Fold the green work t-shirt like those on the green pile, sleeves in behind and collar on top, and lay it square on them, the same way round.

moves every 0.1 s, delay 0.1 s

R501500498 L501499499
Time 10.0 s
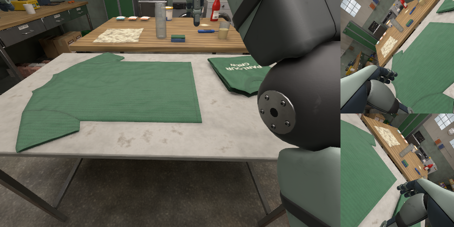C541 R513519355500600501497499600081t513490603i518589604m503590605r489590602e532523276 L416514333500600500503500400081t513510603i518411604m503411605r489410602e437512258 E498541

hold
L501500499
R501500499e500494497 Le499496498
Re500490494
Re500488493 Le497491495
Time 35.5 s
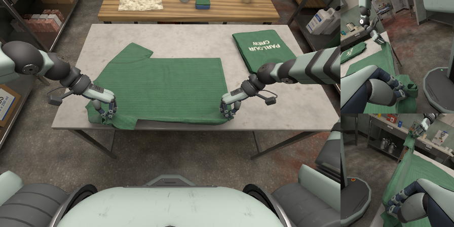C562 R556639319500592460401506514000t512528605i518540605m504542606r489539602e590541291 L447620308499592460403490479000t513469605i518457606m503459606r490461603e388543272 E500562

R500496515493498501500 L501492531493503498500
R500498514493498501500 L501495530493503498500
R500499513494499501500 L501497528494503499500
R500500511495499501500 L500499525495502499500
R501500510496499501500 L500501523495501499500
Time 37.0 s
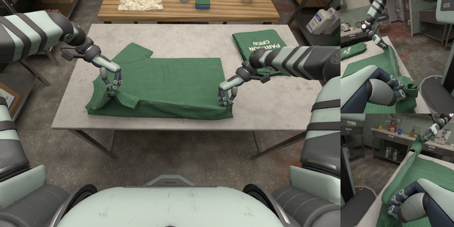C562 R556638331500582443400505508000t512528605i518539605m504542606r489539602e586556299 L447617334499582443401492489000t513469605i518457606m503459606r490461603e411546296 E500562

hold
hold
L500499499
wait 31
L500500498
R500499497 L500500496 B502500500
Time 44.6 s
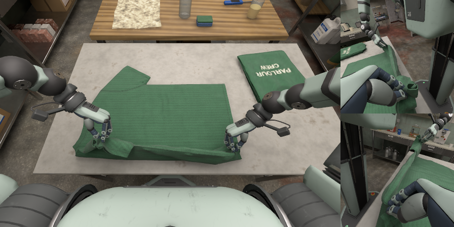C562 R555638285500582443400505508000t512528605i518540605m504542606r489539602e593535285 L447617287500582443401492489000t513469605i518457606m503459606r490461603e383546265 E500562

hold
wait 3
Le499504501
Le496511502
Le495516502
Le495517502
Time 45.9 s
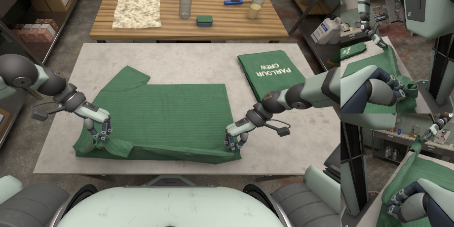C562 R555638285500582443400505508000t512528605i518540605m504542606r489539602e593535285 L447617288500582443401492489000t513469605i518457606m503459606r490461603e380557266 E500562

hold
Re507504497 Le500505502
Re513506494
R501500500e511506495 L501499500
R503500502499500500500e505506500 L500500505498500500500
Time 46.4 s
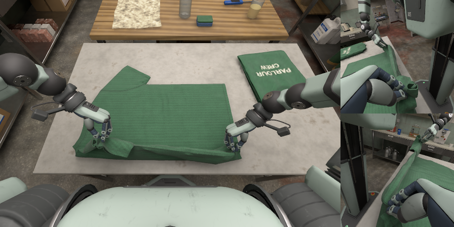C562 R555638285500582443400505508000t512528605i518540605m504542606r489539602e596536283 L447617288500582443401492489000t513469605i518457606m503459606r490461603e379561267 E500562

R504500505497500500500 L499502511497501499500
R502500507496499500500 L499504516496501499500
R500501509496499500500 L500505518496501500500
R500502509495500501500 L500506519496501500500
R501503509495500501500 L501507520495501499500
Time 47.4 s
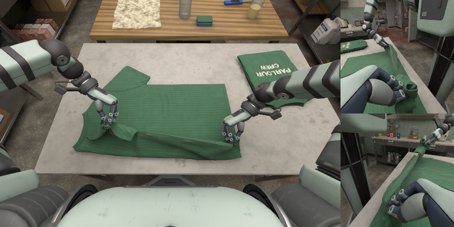C562 R556641294500571430400505505000t512528605i518540605m504542606r489539602e594546291 L446625306500571430400493493000t513468605i518457606m503459606r490461603e395559288 E500562

R500509511494499500500 L501519520494501499500
R500509510494500500500 L501522518494501499500
R500509510494500501500 L501523517494501499500
R500510509494499501500 L500523515494501499500
R500511508494499500500 L500523513494501499500
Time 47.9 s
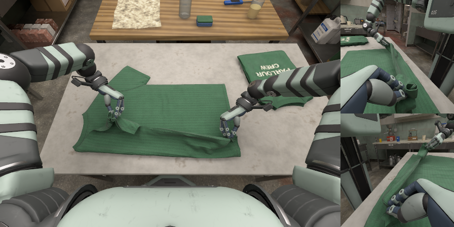C562 R556645300499563422400504504000t512528605i518540605m504542606r489539602e592557296 L446636317500562422400495496000t513468605i518457606m503459606r490461603e414564303 E500562

R500510506494500500500 L500523510495500499500
R500510505495500501500 L500522508495500499500
R500509504496500501500 L500520506496500499500e524536504
R499508503496500500500 L500518504496501499500
R499508502496499500500 L501514502497501499500
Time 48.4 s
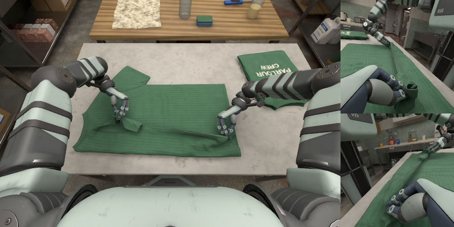C562 R556651304499554416400503503000t512528605i518540605m504542606r489539602e589569299 L446648323500554416400496498000t513468605i518456606m503459606r490461603e429580308 E500562

R500506502497499500500 L500507499
hold
hold
hold
R500500498
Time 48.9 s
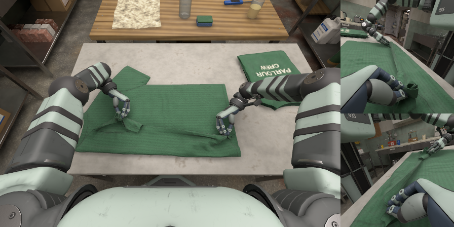C562 R556653305500550413400503502000t512528605i518540605m504542606r489539602e588573300 L446652324499551414400497499000t513468605i518456606m503459606r490461603e432587307 E500562

hold
hold
hold
L500499497
hold
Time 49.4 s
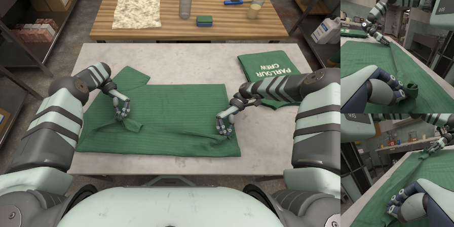C562 R556654305500550414400503502000t512528605i518540605m504542606r489539602e588574301 L446652324499552414400497499000t513468605i518456606m503459606r490461603e432587307 E500562

hold
hold
R499498498 L499493495
R499496497 L499487491501500500500e489479502
R500495496501500500500 L499483488502499501500e483473499
R500494495 L499482487503499501500
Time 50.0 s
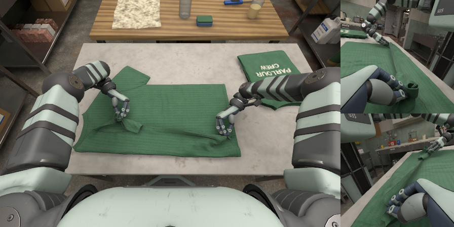C562 R556653305500550413400503502000t512528605i518540605m504542606r489539602e588573300 L446649322499552415400497499000t513468605i518456606m503459606r490461603e429582307 E500562

R499494495502500500500 L499481485503500501500
R500494495 L499482483503500501500
R500494494501500500500 L498485481503499501500
R500495493501500500500 L498488480503499501500
R500495494502500500500 L498491479503500501500
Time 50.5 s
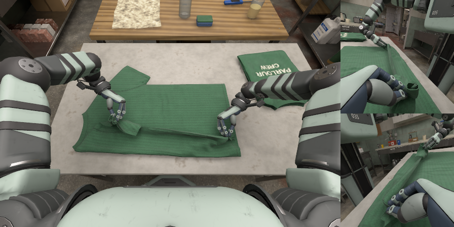C562 R556650303500552415400503502000t512528605i518540605m504542606r489539602e589568300 L446641316500556417400495497000t513468605i518456606m503459606r490461603e416568304 E500562

R500496493 L499494479503500500500
R500497493502500500500 L499496479502500500500
R501497493 L499497479502500500500
R501497494501500500500 L499497480502500500500
R501498494501500500500 L499498482
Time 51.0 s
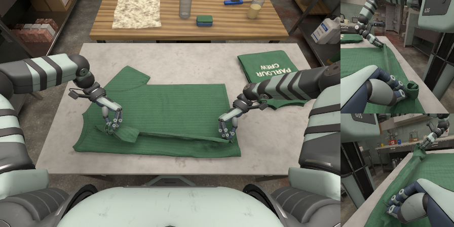C562 R556648300500555416400503502000t512528605i518540605m504542606r489539602e591564298 L445637304500561421400494496000t513468605i518456606m503459606r490461603e401566295 E500562

R501498495 L499499484501500500500
R501499496501500500500 L500499487501500500500
L500499492
hold
hold
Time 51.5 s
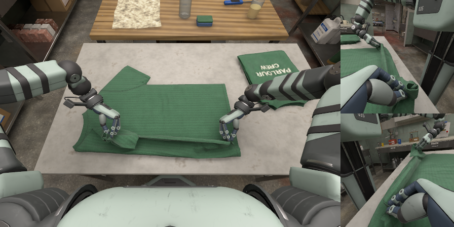C562 R556648298500556417400503502000t512528605i518540605m504542606r489539602e591562298 L445637297500562422400494496000t513468605i518456606m503459606r490461603e394567289 E500562

hold
hold
hold
L500500499
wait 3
R500498497501500500500 L501495495501500500500
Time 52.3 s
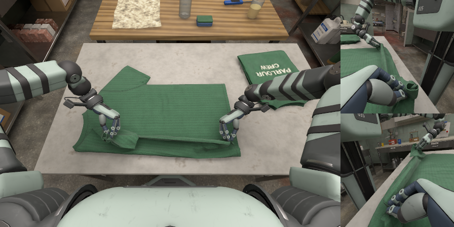C562 R556648298500556417400503502000t512528605i518540605m504542606r489539602e591562298 L445637297500562422400494496000t513468605i518456606m503459606r490461603e394567289 E500562

R499496494503500500500 L502489491502500500500
R499495492504500500500 L502486488503500500500
R499495491504500500500 L502485487504500500500
R499496491504501500500 L502485485504500500500
R499496491504501499500e506491494 L502485485504500501500e487500484
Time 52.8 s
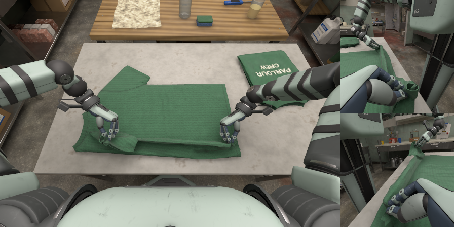C562 R556646295500560420400503503000t512528605i518540605m504542606r489539602e592558297 L446631293500566425400495495000t513468605i518456606m503459606r490461603e389565284 E500562

R499496490504500499500 L503487483504500501500
R499495490505500500500 L503490481504499500500
R499496489505500500500 L502494480504499500500
R499497489505500500500 L502497479504500500500
R500498489504500499500 L502500478504500501500
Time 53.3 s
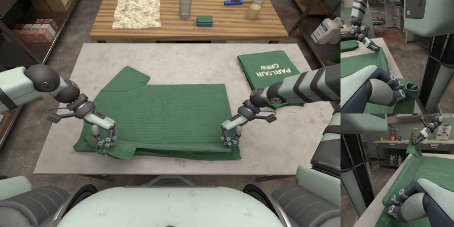C562 R555645290500567426400504504000t512528605i518540605m504542606r489539602e595552293 L447627283500572430400494494000t513468605i518457606m503459606r490461603e382565273 E500562

R500498490504501499500 L502501478505500501500
R500499490504501500500 L502503479505500500500
R499499490503500500500 L502504480504499500500
R499499491503500500500 L501506481503499500500
R500499492503500499500 L501507483503500500500
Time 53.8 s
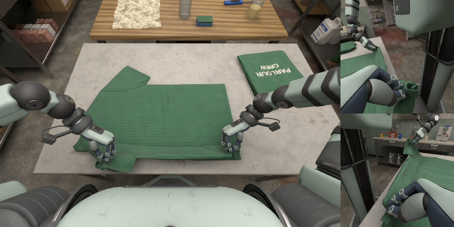C562 R555645286500572430400504505000t512528605i518540605m504542606r489539602e596548290 L448628273500577436400494492000t513468605i518457606m503459606r490461603e377567263 E500562

R500499493502500499500 L501507485503500500500
R500499494502500500500 L501506487
L501504491501500500500
hold
hold
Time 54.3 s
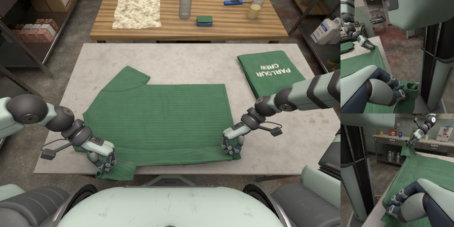C562 R555644283500574433400505505000t512528605i518540605m504542606r489539602e597545289 L448632267500579439400494492000t513468605i518457606m503459606r490461603e375570258 E500562

hold
hold
R500499492 L500500494499500500500
R501499486 L500501488497501500500
R501498482 L500501483495501500500
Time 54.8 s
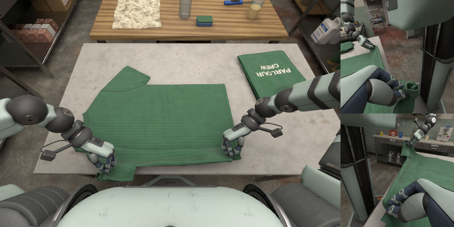C562 R555644282500574433400505505000t512528605i518540605m504542606r489539602e597545288 L448632266500579439400494492000t513468605i518457606m503459606r490461603e375570257 E500562

R500498480 L500502482494501499500
R500499481 L500503482493501499500
R500499482 L500504484492501499500
R500500485 L500504486493501499500
R501500488 L500505489495501499500
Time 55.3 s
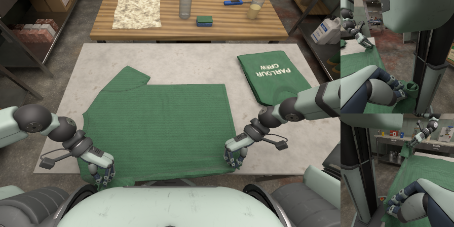C562 R555644272500574433400505505000t512528605i518540605m504542606r489539602e598543286 L448633256500570429400495495000t513468605i518456606m503459606r490461603e374572256 E500562

R501501491 L500506491496501500500
R500502492 L500507492
R500504494 L501507494499500500500
R500504495 L501507496499500500500
R500503497 L500506497499500500500
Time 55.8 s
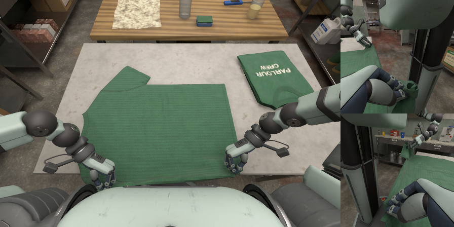C562 R555645268500574433400505505000t512528605i518540605m504542606r489539602e599544286 L448637253500566425400495496000t513468605i518456606m503459606r490461603e375573258 E500562

R500503498 L500505498
L500503499
hold
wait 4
R501498501 L500497502
R501496503 L500494506
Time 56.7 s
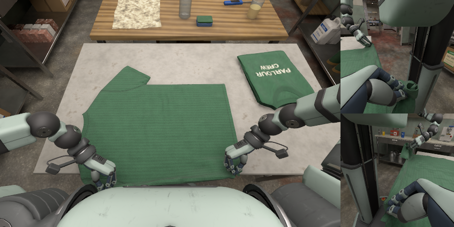C562 R555646267500574433400505505000t512528605i518540605m504542606r489539602e599545286 L448639252500566425400495496000t513468605i518456606m503459606r490461603e375573259 E500562

R500495504499500500500 L500492509
R500495505 L501492510501500500500
R500495505 L501491511
R500494505499500500500 L500491512501500500500
R500494506 L500491512501500500500
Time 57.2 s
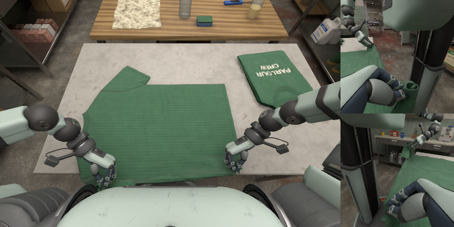C562 R555644270500574432400505505000t512528605i518540605m504542606r489539602e599543286 L448635257500566425400495496000t513468605i518456606m503459606r490461603e376572260 E500562

R501495508499500500500 L501492513501500500500
R501496508499500500500 L501493515501500500500
R500497508498500500500 L500494517
R500497509498500500500 L500494518e505498512
R501497509498500500500 L501494518
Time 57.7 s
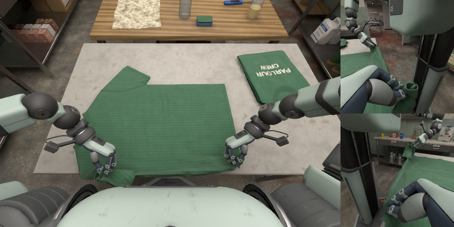C562 R555642275500572430400505505000t512528605i518540605m504542606r489539602e598542286 L448631266500567426400495496000t513468605i518456606m503459606r490461603e377569265 E500562

R501498510497499501500 L501495519499500500500
R500498510497499501500 L500496520498500500500
R501499511497500501500 L500497521498500500500
R501499512497500500500 L501498522
R501501514497499500500 L501501523498500500500
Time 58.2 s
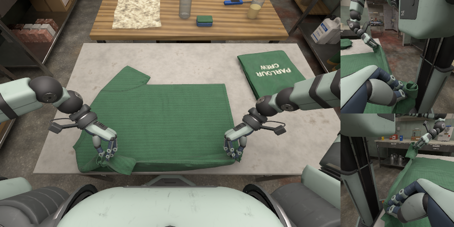C562 R555640280500569427400504504000t512528605i518540605m504542606r489539602e597544288 L448629276500566425400495496000t513468605i518456606m503459606r490461603e381567272 E500562

R500502516496499501500 L501503524497500500500
R500504517496500501500 L500507526497500499500
R500505517496500501500 L501510526498501499500
R501506517496499500500 L501512524498501499500
R501507516496500500500 L501513522497500500500
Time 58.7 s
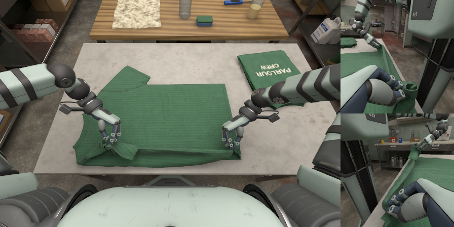C562 R555642289499562422400503503000t512528605i518540605m504542606r489539602e595551293 L448631291500562422400495497000t513468605i518456606m503459606r490461603e390565284 E500562

R500507513496500500500 L500514519497500500500
R500508511496500500500 L500514516498500499500
R500508510497500500500 L500515514498500499500
R501509509497500500500 L500516512498501500500
R501510508497500500500 L501517510498501500500
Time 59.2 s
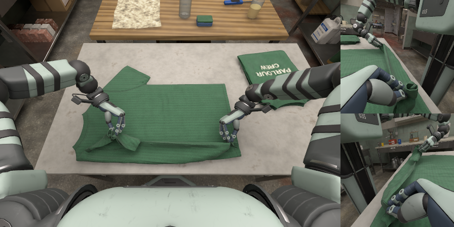C562 R555646297500556417400503503000t512528605i518540605m504542606r489539602e592560297 L448639301500558419400496497000t513468605i518456606m503459606r490461603e401568295 E500562

R500510506497500500500 L501516509
R500510505498500500500 L500516508499500500500
R500509504498500500500 L500516506499500499500
R500509503498500500500 L501515504498500499500
R500508502498500500500 L501513503e518516510
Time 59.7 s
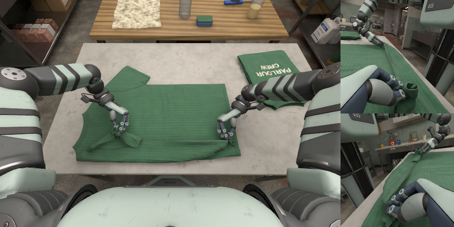C562 R556651300500552415400503502000t512528605i518540605m504542606r489539602e590568299 L448647306499556417400497498000t513468605i518456606m503459606r490461603e411574301 E500562

R500504501 L500507502e513510506
Le505503503
hold
R500499498500500500500
hold
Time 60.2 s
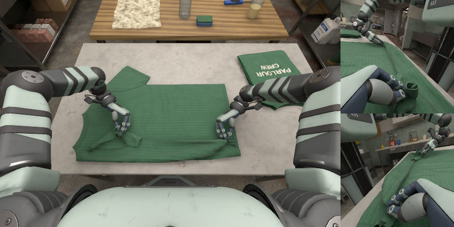C562 R555653301500550414400503502000t512528605i518540605m504542606r489539602e589571300 L448652308500554416400497498000t513468605i518456606m503459606r490461603e415577303 E500562

hold
R500500500
R500499500
hold
R500499499
